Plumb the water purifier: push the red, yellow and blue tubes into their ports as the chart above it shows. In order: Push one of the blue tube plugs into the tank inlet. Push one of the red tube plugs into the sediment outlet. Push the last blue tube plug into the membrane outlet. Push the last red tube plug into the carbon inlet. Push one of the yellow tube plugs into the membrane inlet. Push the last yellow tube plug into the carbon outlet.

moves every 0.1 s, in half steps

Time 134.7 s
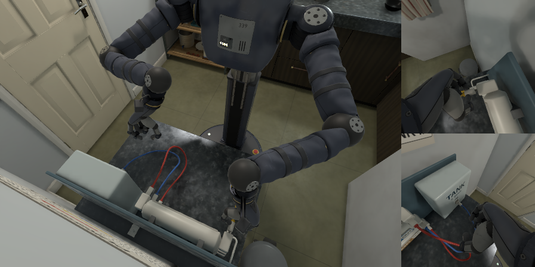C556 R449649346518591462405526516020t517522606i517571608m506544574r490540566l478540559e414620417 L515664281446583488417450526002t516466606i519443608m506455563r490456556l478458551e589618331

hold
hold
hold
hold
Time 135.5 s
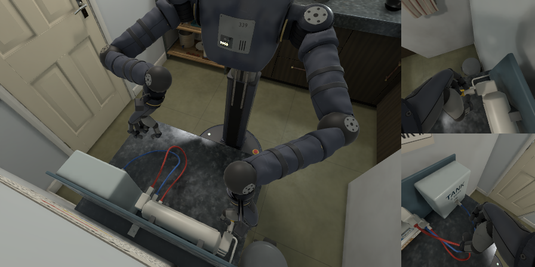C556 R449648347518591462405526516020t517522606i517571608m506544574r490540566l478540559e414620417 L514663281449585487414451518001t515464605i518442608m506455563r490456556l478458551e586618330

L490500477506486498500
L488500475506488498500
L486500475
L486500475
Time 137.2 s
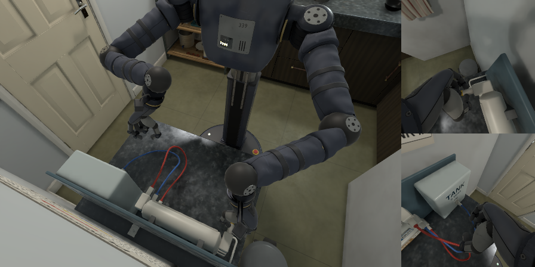C556 R449648346518591462405526516020t517522606i517571608m506544574r490540566l478540559e414620417 L513663279447584487416451525000t513463604i518441607m506455563r490456556l478458551e586617330

L506504504492514503500
L506504504494510502500
L506502504
L504502502
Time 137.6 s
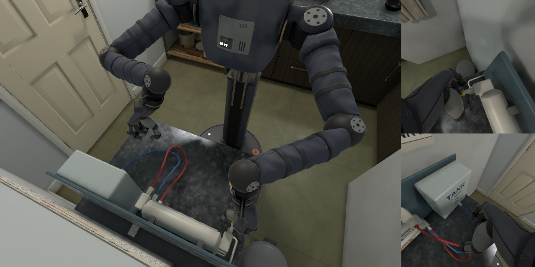C556 R449649346518591462405526517020t517522606i517571608m506544574r490540566l478540559e414620417 L513664279445582488419451532000t515463605i518441607m506455563r490456556l478458551e590618331

L502502498
hold
hold
hold
Lt502486492i503516491
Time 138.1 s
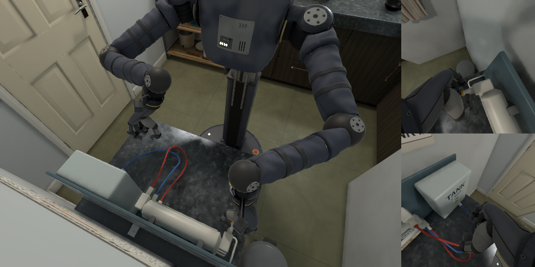C556 R449649346518591462405526516020t517522606i517571608m506544574r490540566l478540559e414620417 L513664279445582488419451532000t515463605i518441607m506455563r490456556l478458551e590618331

Lt501500500i500501500
Lt500501500i500499500
Lt500502500i499497500
Lt500503500i500497499
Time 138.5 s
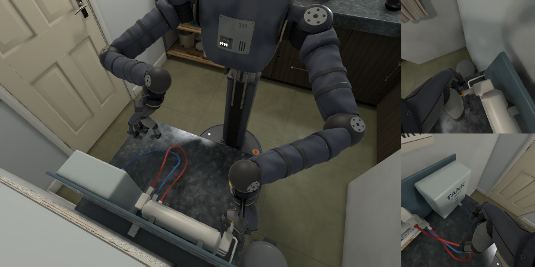C556 R449649346518591462405526516020t517522606i517571608m506544574r490540566l478540559e414620417 L514664279445582488419451532004t515466606i518439608m506455563r490456556l478458551e590618331

Lt500508500i499493499m500501503r500501502l500501502
Lt501514502i499490500m500501506r500502506l500501503
Lt502513501r500501504l501502503
Lt501505500m500500506r500502506l501502505
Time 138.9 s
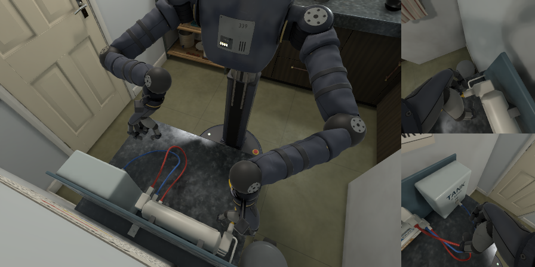C556 R449649346518591462405526516020t517522606i517571608m506544574r490540566l478540559e414620417 L514664279445582488419451532022t516480607i517429608m506456568r490458560l478459554e590618331

Lt501499499m500500506r500501505l501501503
hold
Ll500500502
Lr500500501
Lm500500501
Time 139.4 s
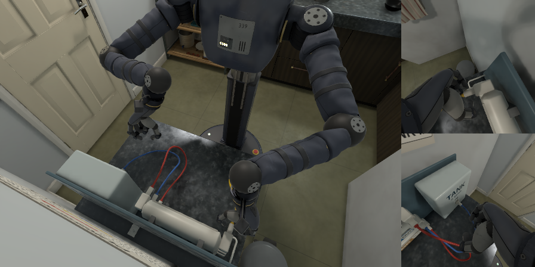C556 R449649346518591462405526516020t517522606i517571608m506544574r490540566l478540559e414620417 L514664279445582488419451532020t517477606i517429608m506456574r490459565l478460558e590618331

L500500502l500500501
hold
L504494504r500500501l501500501
L511486507
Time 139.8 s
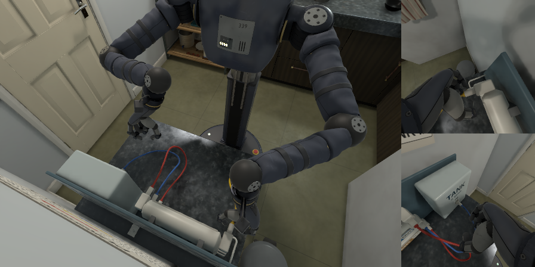C556 R449649346518591462405526516020t517522606i517571608m506544574r490540566l478540559e414620417 L514663280445582488419451532020t517477606i517429608m506456574r490459566l479460559e590618331

L521474514
L532460528l500501501
L541446545e550478504
L549434563e561472508
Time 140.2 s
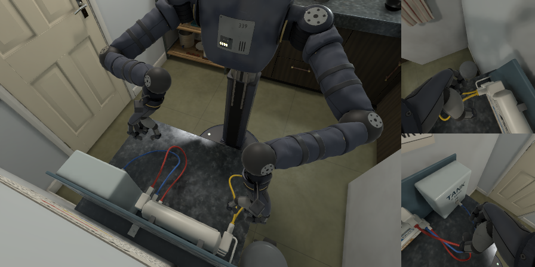C556 R449649346518591462405526516020t517522606i517571608m506544574r490540566l478540559e414620417 L522653287445582487419451532020t517477606i517429608m506456574r490459566l479461560e599615331

L547434573
L539444571
L526458560
L517470547
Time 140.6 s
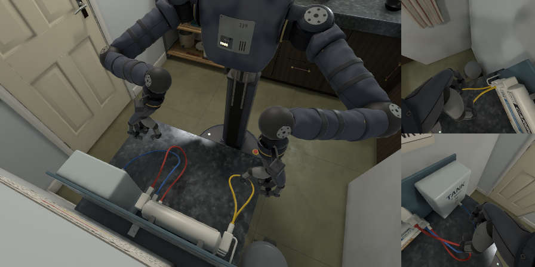C556 R449649346518591462405526516020t517522606i517571608m506544574r490540566l478540559e414620417 L530642301445582487419451532020t517477606i517429608m506456574r490459566l479461560e609611334

L512478533
L508484523
L505490516
L503496510
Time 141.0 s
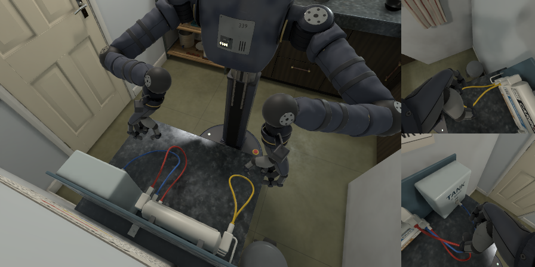C556 R449649346518591462405526516020t517522606i517571608m506544574r490540566l478540559e414620417 L532639306445582487419451532020t517477606i517429608m506456574r490459566l479461560e612610334

L500498504
hold
hold
hold
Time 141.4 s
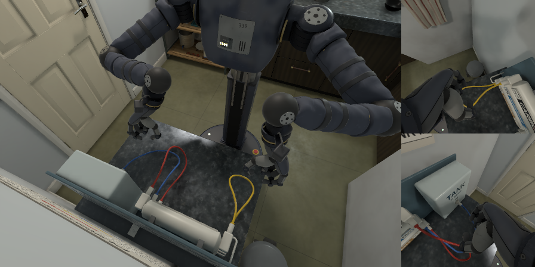C556 R449649346518591462405526516020t517522606i517571608m506544574r490540566l478540559e414620417 L532639306445582488419451532020t517477606i517429608m506456574r490459566l479461560e612610334

hold
hold
hold
hold
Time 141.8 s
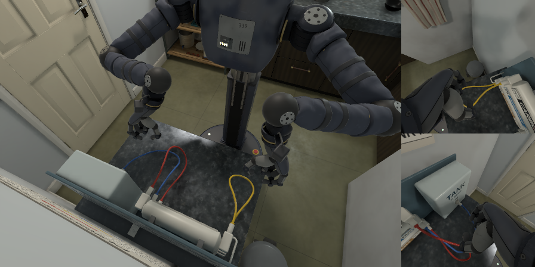C556 R449649346518591462405526516020t517522606i517571608m506544574r490540566l478540559e414620417 L532639306445582488419451532020t517477606i517429608m506456574r490459566l479461560e612610334

done
